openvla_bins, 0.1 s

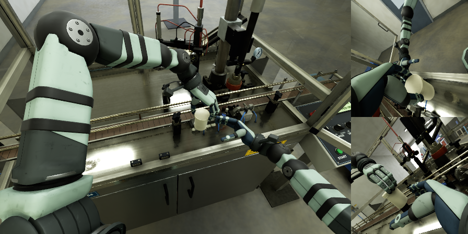R 163 40 631, -100 0 -4, -3 -74 67, 81, tips 13 -9 104, 18 87 105, 3 88 105, -10 88 102. L 94 -9 615, 1 67 74, -92 -29 27, 46, tips 12 -8 104, 17 -67 106, 4 -67 105, -11 -60 102. Camera 623, 0 -67 -74

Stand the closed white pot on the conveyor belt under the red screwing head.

135 128 129 128 128 128 255 128 128 128 128 128 128 128 128 128 128 128 128 129 122 134 127 111 109 98 128 128 128 128 128 128 128 128 128 128 128 128
